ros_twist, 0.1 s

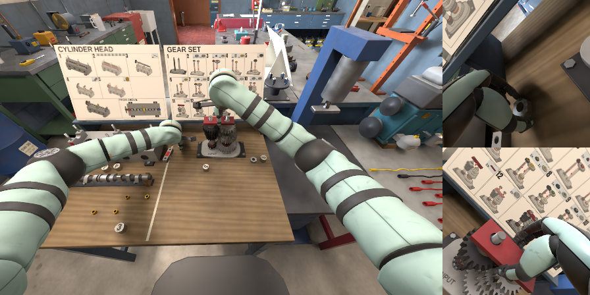R 611 -5 187, 0 0 -100, 100 -1 0, 39, tips 13 14 105, 17 65 106, 4 66 105. L 632 182 12, 0 0 -100, -97 -25 0, 21, tips 13 -16 104, 13 -63 105, 5 -37 62. Base. Head -1 41. Camera 143 -1 548, 66 -2 -75, -2 -100 0

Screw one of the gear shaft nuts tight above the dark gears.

right_twist: {linear: {x: 0.000, y: 0.000, z: 0.000}, angular: {x: 0.00, y: 0.00, z: 0.00}}
right_gripper: {position: 0.040}
right_thumb: {thumb_x: 0.009, thumb_y: -0.014, thumb_z: 0.000}
right_index: {index_x: 0.000, index_y: 0.013, index_z: -0.001}
right_middle: {middle_x: 0.000, middle_y: 0.000, middle_z: 0.000}
left_twist: {linear: {x: 0.000, y: 0.000, z: 0.000}, angular: {x: 0.00, y: 0.00, z: 0.00}}
left_gripper: {position: 0.000}
left_thumb: {thumb_x: 0.000, thumb_y: -0.015, thumb_z: 0.001}
left_index: {index_x: 0.000, index_y: 0.013, index_z: 0.001}
left_middle: {middle_x: 0.000, middle_y: 0.000, middle_z: 0.000}
cmd_vel: {linear: {x: 0.000, y: 0.000}, angular: {z: 0.00}}
head: {pan: 0.00, tilt: 0.00}
